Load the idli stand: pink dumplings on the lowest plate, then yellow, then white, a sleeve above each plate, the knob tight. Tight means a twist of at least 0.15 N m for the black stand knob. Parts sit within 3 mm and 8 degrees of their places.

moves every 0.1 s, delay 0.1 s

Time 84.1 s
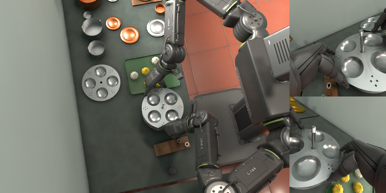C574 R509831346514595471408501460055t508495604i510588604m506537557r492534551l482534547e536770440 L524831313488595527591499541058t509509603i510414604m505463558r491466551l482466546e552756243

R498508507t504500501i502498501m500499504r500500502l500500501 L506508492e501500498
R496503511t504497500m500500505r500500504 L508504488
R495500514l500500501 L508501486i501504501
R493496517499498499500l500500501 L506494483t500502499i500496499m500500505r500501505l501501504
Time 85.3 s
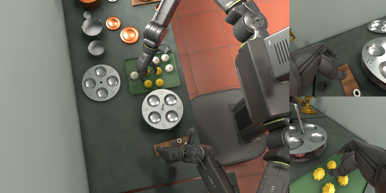C574 R503834367529589465422501437031t513510605i512570606m506537562r492534555l482533550e550770453 L518826285491591541597498526024t512486604i513436606m505463563r491467556l482467550e589762214

Rr500499500l501500500 L494482461t500501500i500503500m500501500r500499500l501500500
Rt500504500i500495500m500500499r500500499l500501499 L497487477502502502500t500497500
Rt500501500i500499500m500501500r500501500l500500501 Lt500499500r500500501l500500501
R501500500m500500501l500500501 Lt500495499i500505499m500499499r500500499l500500499
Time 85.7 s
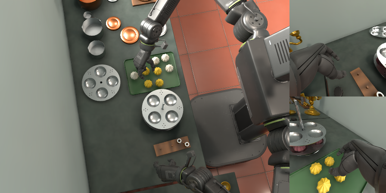C574 R502837369531588464424500435025t513513605i512565606m506536561r492534554l482533549e550771453 L515821273491588546598500520021t513485605i513439606m505464562r491466556l482467550e599765211

Rt500499500r500500501 Lt500498500i500501500m500499500r500501500l500501500
Lt500497500i500503500l501500500
Lt500499500i500499500l500500501
Li500499500
hold
